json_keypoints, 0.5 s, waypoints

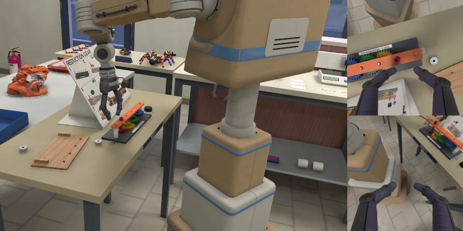R 225 -141 131, -4 64 -77, 100 6 -1, 38, tips 0 -27 146, 0 27 146. L 381 281 87, -14 -7 -99, -40 92 0, 38, tips 0 27 146, 0 -27 147. Base. Camera -659 856 594, 70 -59 -39, -62 -78 7
{"right": {"points": [229.7, -217.3, 222.8, 195.8, -142.5, 130.7, 253.5, -139.0, 130.4], "thumb": [0.0, -27.3, 146.1], "index": [0.0, 27.1, 146.4]}, "left": {"points": [397.8, 289.3, 205.2, 369.1, 307.8, 86.6, 392.1, 254.9, 86.8], "thumb": [0.0, 27.3, 146.4], "index": [0.0, -27.0, 147.1]}, "base": [0.0, 0.0, 0.000]}

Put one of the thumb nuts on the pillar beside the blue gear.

{"right": {"points": [229.6, -217.2, 222.9, 195.6, -142.4, 130.8, 253.5, -138.9, 130.5], "thumb": [0.0, -27.3, 146.5], "index": [0.0, 27.3, 146.4]}, "left": {"points": [387.2, 337.2, 200.8, 346.5, 326.0, 84.8, 395.1, 295.3, 85.0], "thumb": [0.0, 27.2, 146.4], "index": [0.0, -26.9, 147.1]}}
